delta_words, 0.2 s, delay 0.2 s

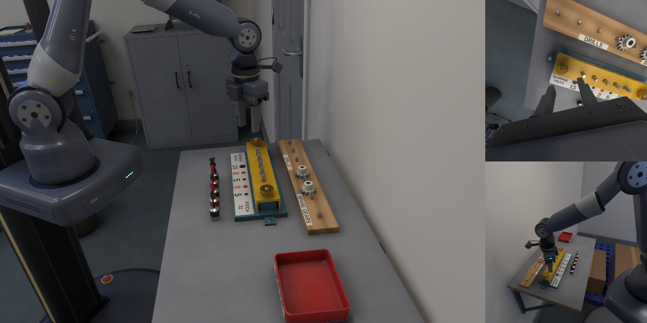R -10 386 858, -1 100 -1, 64 0 -77, 44. Base. Camera 502, -3 50 87, 100 7 0

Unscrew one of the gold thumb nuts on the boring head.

R right 16 down 51 away 16 cw 10 B500500500
